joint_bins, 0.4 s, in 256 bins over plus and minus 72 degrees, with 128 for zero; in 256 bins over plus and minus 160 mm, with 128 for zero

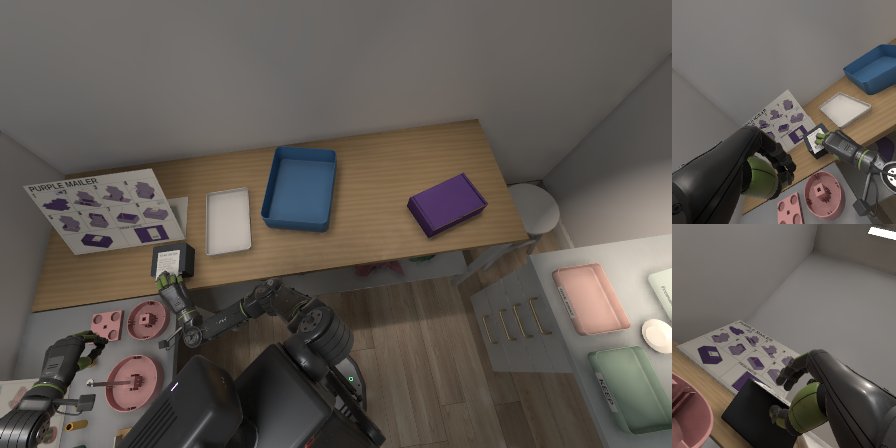R joints 42 -1 -86 62 -57 -84 108, 590 24 81, 86 -19 -47, 46 -9 88, 28, tips 15 25 124, 24 68 126, 6 68 126, -10 40 66, -21 39 59. L joints 57 70 -43 130 71 -57 24, 446 189 300, 25 -18 -95, -78 55 -31, 0, tips 15 -41 124, 24 -50 125, 6 -50 125, -10 -41 60, -21 -41 55. Torso joints 459. Base. Camera -35 -204 1130, 31 -28 -91, -71 -70 -3

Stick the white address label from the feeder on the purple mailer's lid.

128 128 128 128 128 128 128 38 128 133 128 128 121 128 128 121 128 128 128 128 128 128 128 128 128 128 128 128 128 128 0 128 128 128 128 128 128 128 128 128 128 128 128 128 128 128 128 128 128 128
